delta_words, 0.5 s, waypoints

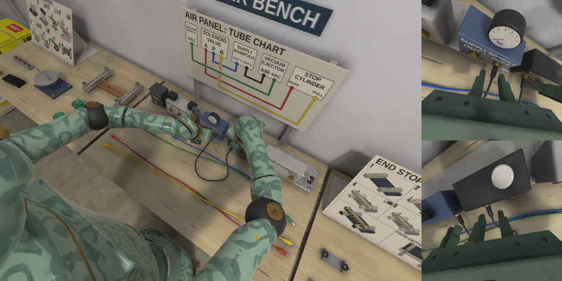R 134 718 426, -6 97 23, 74 20 -64, 28. L 20 735 484, 44 81 39, 86 -27 -43, 28. Base. Camera 811, 3 85 53, 100 -4 0

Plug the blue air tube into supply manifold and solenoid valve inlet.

R right 47 up 30 near 57 tipaway 2 cw 34 tipright 10 L left 45 up 18 away 3 tipaway 2 ccw 29 tipleft 5 B500500500
